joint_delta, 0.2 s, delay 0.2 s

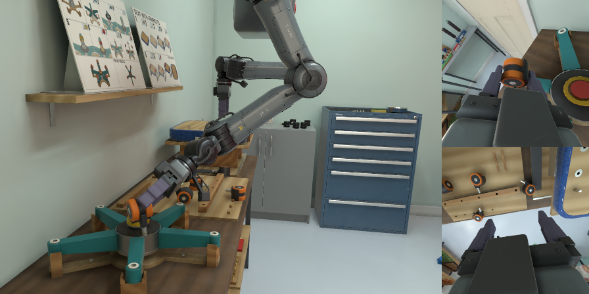R joints -43 16 -2 141 58 -102 -45, 170 -330 312, 0 0 -100, 0 -100 0, 94. L joints -34 -10 16 97 32 -5 -26, 238 490 180, 49 74 -47, 42 -67 -62, 54. Torso joints 660. Base. Camera -42 1246 474, 14 -97 -19, -99 -14 3

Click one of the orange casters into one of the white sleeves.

R500500501500500500499500 L615522563343567574530490 B500500500
